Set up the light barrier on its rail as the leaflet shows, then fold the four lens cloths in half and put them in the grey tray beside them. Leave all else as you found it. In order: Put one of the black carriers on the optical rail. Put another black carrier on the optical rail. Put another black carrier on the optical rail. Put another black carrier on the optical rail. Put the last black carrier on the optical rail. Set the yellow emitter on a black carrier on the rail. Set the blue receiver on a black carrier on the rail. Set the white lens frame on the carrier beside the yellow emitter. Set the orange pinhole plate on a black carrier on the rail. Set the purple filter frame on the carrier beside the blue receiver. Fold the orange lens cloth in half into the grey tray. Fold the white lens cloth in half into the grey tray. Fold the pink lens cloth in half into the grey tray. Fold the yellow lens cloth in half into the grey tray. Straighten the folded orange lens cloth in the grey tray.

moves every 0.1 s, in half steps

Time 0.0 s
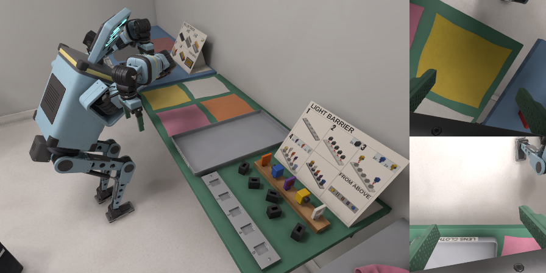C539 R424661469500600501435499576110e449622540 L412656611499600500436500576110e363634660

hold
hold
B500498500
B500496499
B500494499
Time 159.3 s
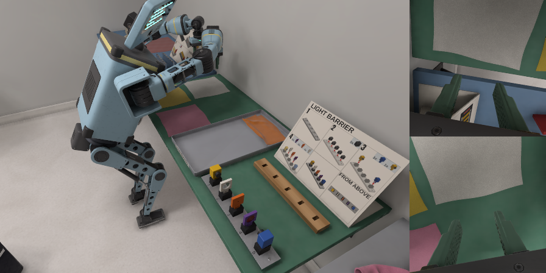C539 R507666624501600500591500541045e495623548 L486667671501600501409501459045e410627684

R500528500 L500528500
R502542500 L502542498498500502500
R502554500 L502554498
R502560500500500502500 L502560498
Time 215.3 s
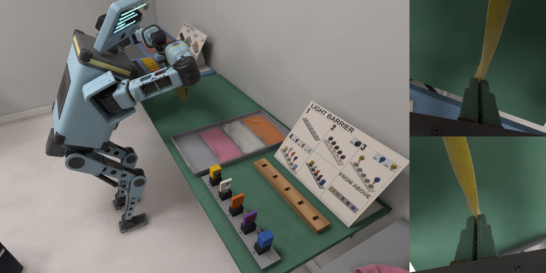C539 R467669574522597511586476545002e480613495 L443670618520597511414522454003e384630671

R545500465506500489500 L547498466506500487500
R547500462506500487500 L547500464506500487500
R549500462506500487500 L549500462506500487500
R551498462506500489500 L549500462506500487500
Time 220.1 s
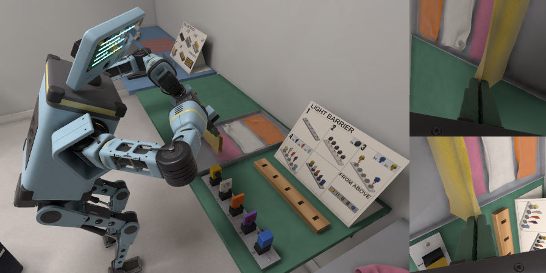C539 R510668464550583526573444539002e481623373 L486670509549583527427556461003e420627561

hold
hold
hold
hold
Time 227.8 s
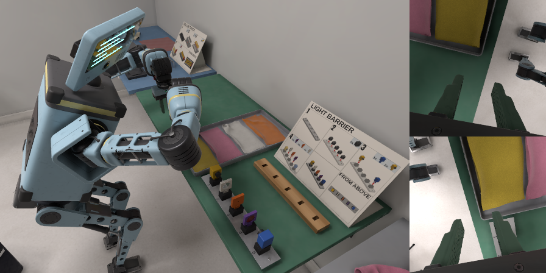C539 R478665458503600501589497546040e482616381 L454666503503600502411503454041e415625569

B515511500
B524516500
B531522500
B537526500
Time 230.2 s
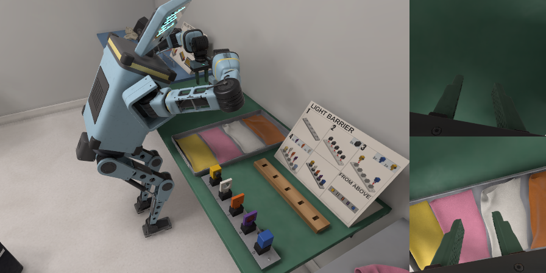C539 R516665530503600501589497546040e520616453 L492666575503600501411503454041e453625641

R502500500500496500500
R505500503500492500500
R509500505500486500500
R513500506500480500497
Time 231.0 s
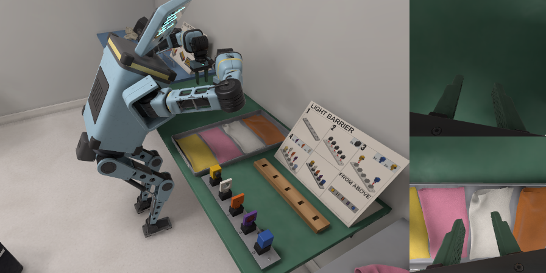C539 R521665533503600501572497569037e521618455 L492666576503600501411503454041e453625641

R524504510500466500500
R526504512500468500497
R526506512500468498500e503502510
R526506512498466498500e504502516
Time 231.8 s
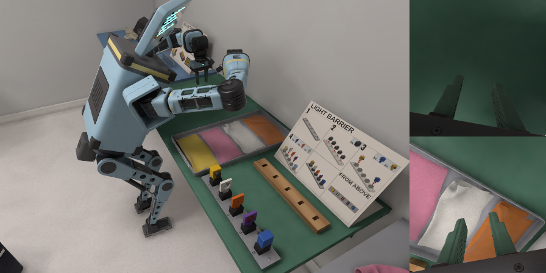C539 R534668539505600502529497596031e524621461 L492666576503600501411503454041e453625641

R533512517500466498500
R535514517498466498497
R539516518498468498500
R543518520500468498497
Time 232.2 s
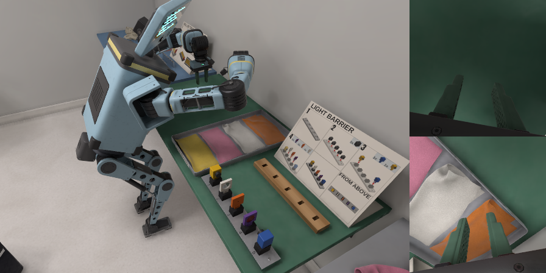C539 R542671542505600502504498600025e525623465 L492666576503600501411503454041e453625641

R546518523500466498500
R548522525500468498497
R551524527500470500500
R551526527498470500497e504510540
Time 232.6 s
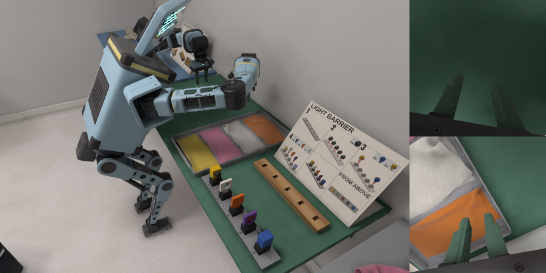C539 R552676548505600503480498598019e527627472 L492666576503600502411503454041e453625641

R551528527498474498500e502508540
R550530525500478498497
R548536523500482498500
R544538524500486498497
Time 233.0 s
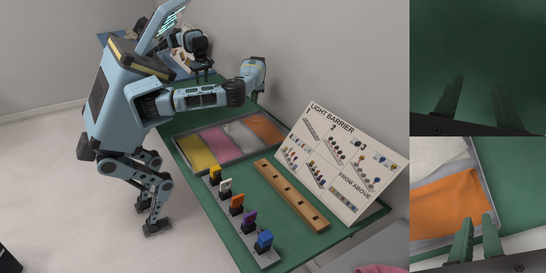C539 R563683553505600503463499593013e527630482 L492667576503600502411503454041e453625641

R540542522500488498500
R540542520500490498497
R535540517500492498500
R526532514500494500497
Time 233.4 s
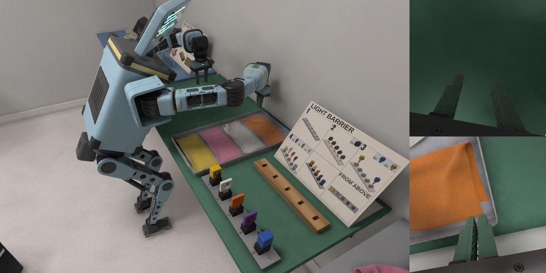C539 R572692558505600503456500590004e527635491 L492666576503600502411503454041e453625641

R518522509500496500500
R511512506
R507506503
hold
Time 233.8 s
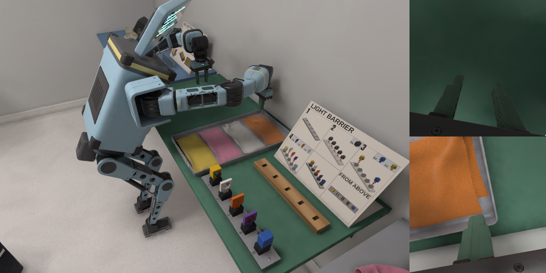C539 R575695559505600503454500589000e527637495 L492666576503600501411503454041e453625641

hold
hold
R502502500
R504506501
R506514501
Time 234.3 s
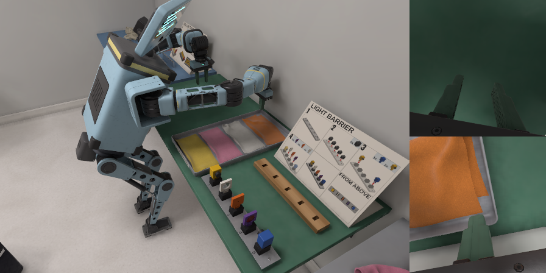C539 R575696560505600503454500589000e526638496 L492666575503600501411503454041e453625641

R509520503
R508526501
R506530501
R504530501
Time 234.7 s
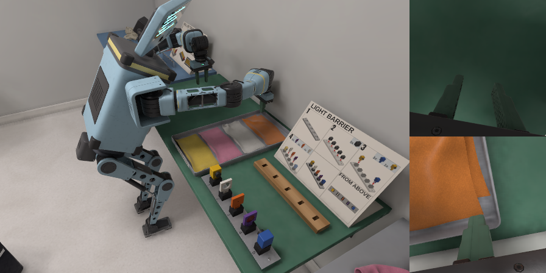C539 R577702560505600503454500589000e526641498 L492666576503600501411503454041e453625641

R500526502
R500518500
R502510500
hold
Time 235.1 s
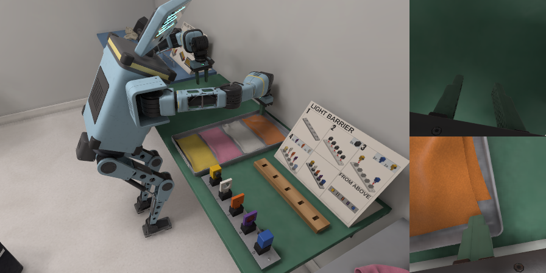C539 R577706560505600503454500589000e526643499 L492666576503600501411503454041e453625641

hold
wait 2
R500502500
R500504500
R500506500
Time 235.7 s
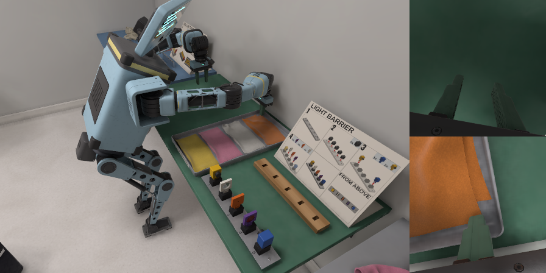C539 R577706560505600503454500589000e526643499 L492666576503600501411503454041e453625641

hold
R500504500
R500504500
R500506500
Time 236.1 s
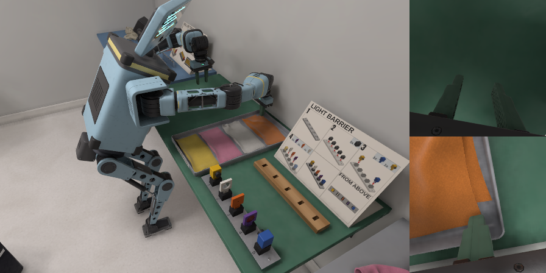C539 R577707560505600503454500589000e526644499 L492666576503600501411503454041e453625641

hold
R500504500
R498504500
R494506501
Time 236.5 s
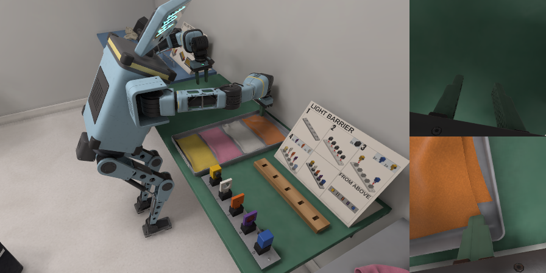C539 R577708560505600503454500589000e526644499 L492666576503600501411503454041e453625641

R492506499
R490506500
R488506500
R486506500
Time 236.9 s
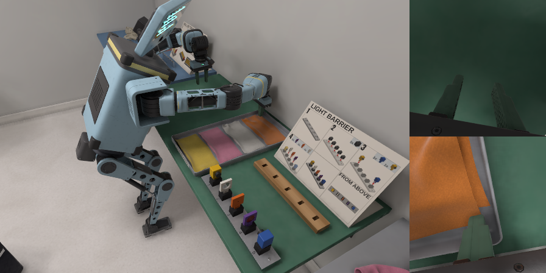C539 R575708560505600503454500589000e526644497 L492666576503600501411503454041e453625641

R486506500
R486506500
R486506500
R488506500
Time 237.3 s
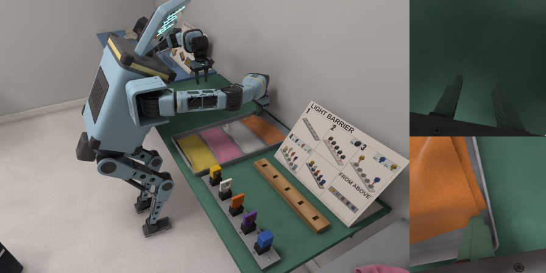C539 R572708560505600503454500589000e527643495 L492666576503600501411503454041e453625641

R490506500
hold
R496506501
hold
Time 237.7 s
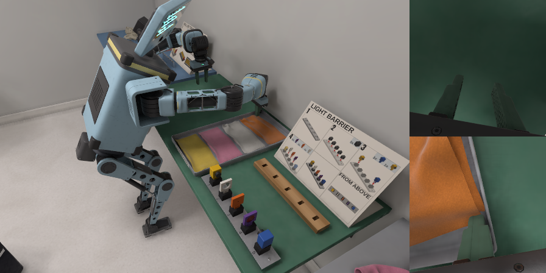C539 R571708560505600503454500589000e527643494 L492666576503600501411503454041e453625641

hold
hold
R500502498
R500496498
R500484498
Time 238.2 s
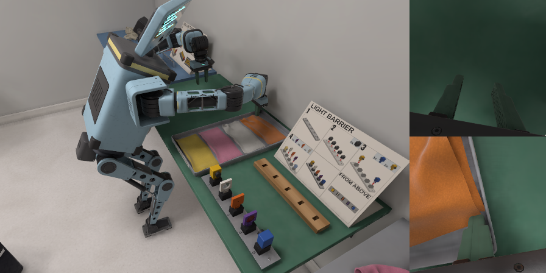C539 R570707560505600503454500589000e527643494 L492667576503600501411503454041e453625641

R500472500
R502464500
R502462498
R502466498
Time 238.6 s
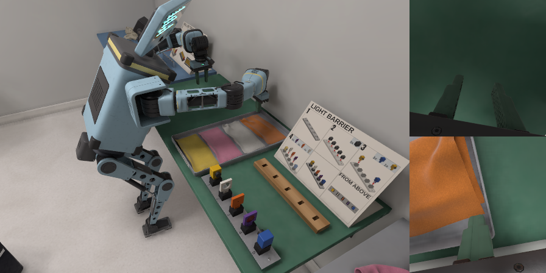C539 R571699560505600503454500589000e527639493 L492666576503600501411503454041e453625641

R500470498
R500480500
R500488500
R500494500
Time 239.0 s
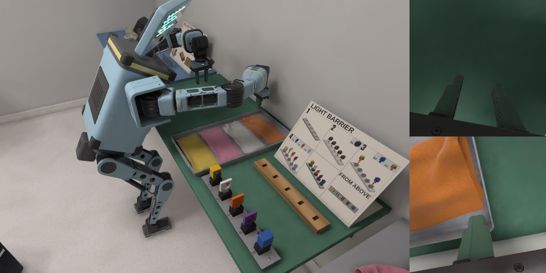C539 R571695560505600503454500589000e527637493 L492666576503600501411503454041e453625641

hold
hold
hold
R498494500 L498500502
R496486499500500500508 L497498505500500500506
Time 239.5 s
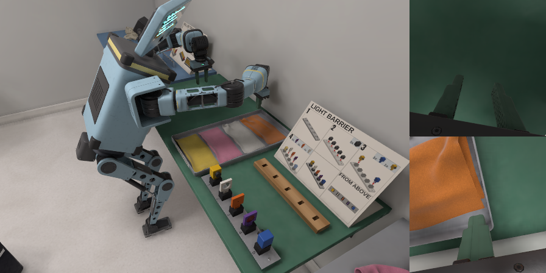C539 R571694560505600503454500589000e527637492 L492666576503600501411503454042e453625641

R493472493 L491496509
R488460490500500500510 L488496514500500500507
R484448486 L487496518
R477442483500500500510 L485494523500500500507
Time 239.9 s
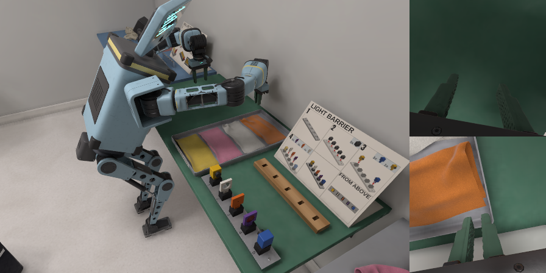C539 R568685557506600503454500589019e527633489 L490665579503600501411503454060e450625644

R470444478 L483494523
R466448475500500500512 L481494523500500500508
R461454472500504502500 L481494523
R455458469500508502513 L481494523500500500507
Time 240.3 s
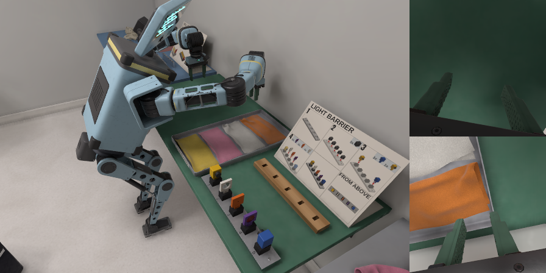C539 R559673551506600503456500590041e527627480 L486664584503600501411503454075e446625649

R452462467500512502500 L483494523e476484518
R450464467498514502512 L483494523500500502507e470470519
R448468465498518502500e492476459 L483492521
R446472466499522504513 L483492523500500500507
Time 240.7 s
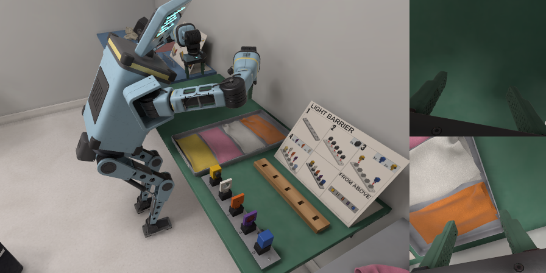C539 R548666544505600502467500594066e526623470 L482663589502600501411503454089e440621653

R448476465501524504500 L483494523
R446480466500524502513 L483494523500500500507
R444482462499526504500 L483494523
R442484462499528504513 L483494523500500500507
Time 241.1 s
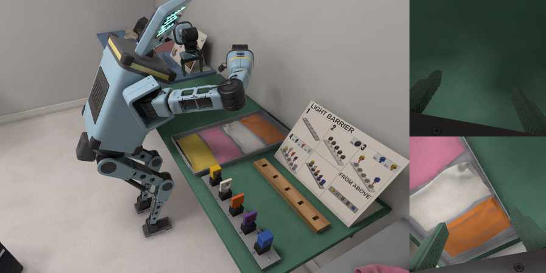C539 R536662536503600501486499599092e524620461 L478661595503600501411503454103e435621657

R442488464499528504500 L481494523
R444490464499528504509 L483494523500500500505
R450494467499526504500e487488468 L485494521
R458498474500522502503e488488474 L488496516
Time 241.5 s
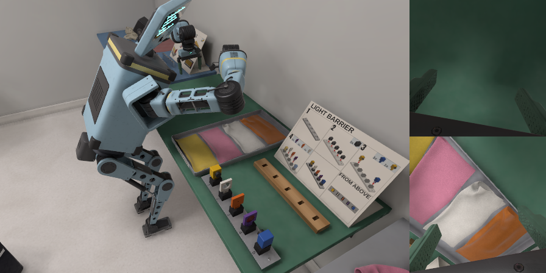C539 R524660528501600500506500600110e521619453 L475660599503600501411503454109e430622661

R471498482500514502500e493498483 L491498509
R484500490500508502500 L495498507
R493502495
R498500498
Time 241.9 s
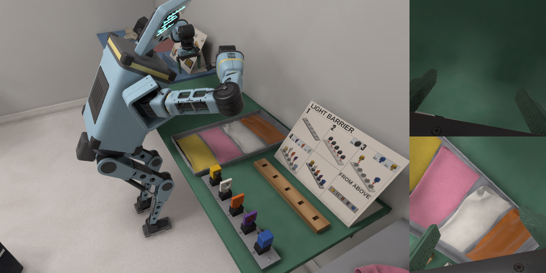C539 R521660526501600500512500599110e520619450 L474660601503600501411503454109e429621662

hold
hold
B499500500
B494501500
B485504500
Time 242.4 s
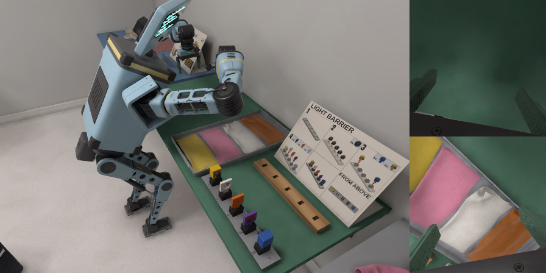C539 R520660526500600500512500599110e519619450 L473660600503600501411503454109e428621661

B473507500
B462510501
B453512501
B446514501
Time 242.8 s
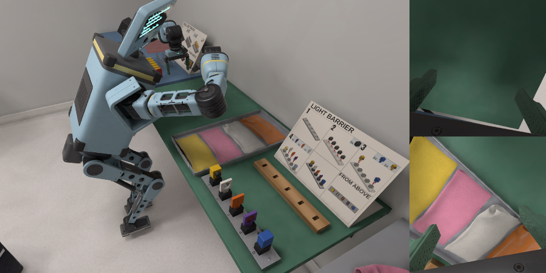C539 R502660522500600500511500599110e504619446 L455660596503600501411503454109e412621658

B442516501
B439516501
B438516501
B439516501
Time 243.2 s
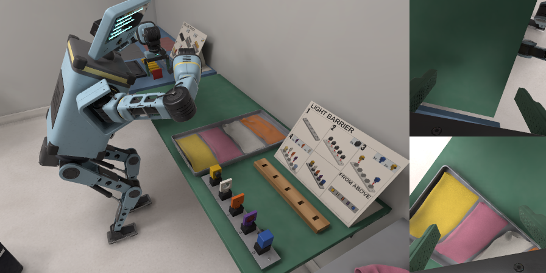C539 R474660516501600500511500599110e477619441 L427660590503600501412503453109e385621652

B441516500
B447514500
B453512501
B462510501
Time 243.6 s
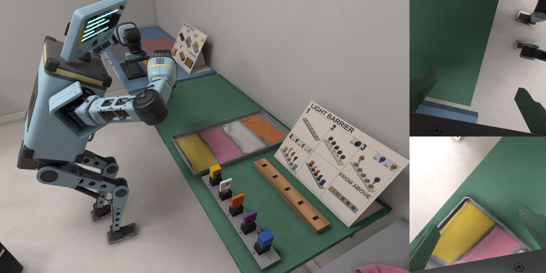C539 R451660511501600500511500599110e453619436 L404659585503600501412503453109e360621647

B471508500
B482505500
hold
L506502501500500502500
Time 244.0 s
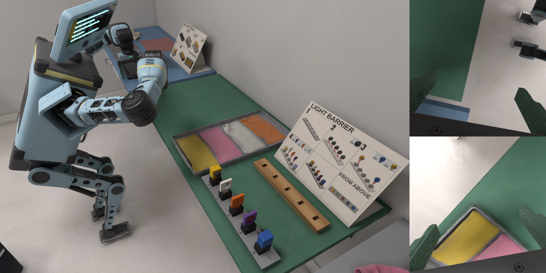C539 R444659510501600500511500599110e444619434 L397659584503600501412503453109e351621645

hold
hold
hold
hold
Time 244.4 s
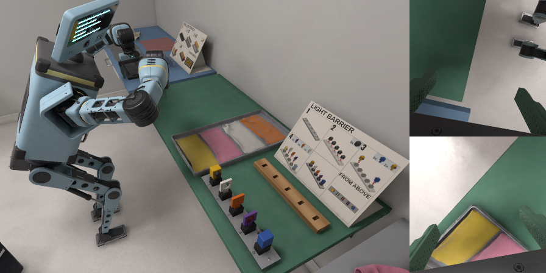C539 R445660510501600500511500599110e445619434 L398659584503600501412503453109e352621645

hold
hold
hold
hold
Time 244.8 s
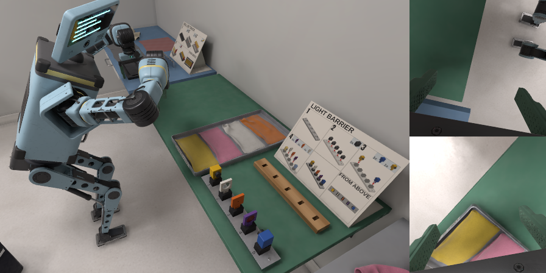C539 R445660510501600500511500599110e444619434 L398660584503600501412503453109e352621645

hold
hold
hold
hold
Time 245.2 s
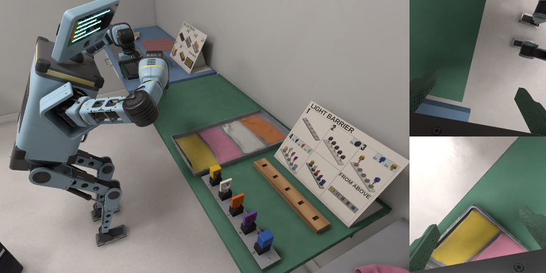C539 R445660510501600500511500599110e444619434 L398660584503600501412503453109e352621645

hold
hold
hold
hold
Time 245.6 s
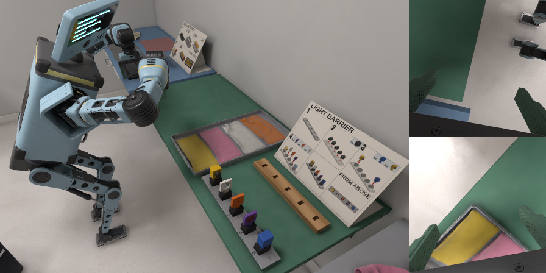C539 R445660510501600500511500599110e444619434 L398660584503600501412503453109e352621645

done
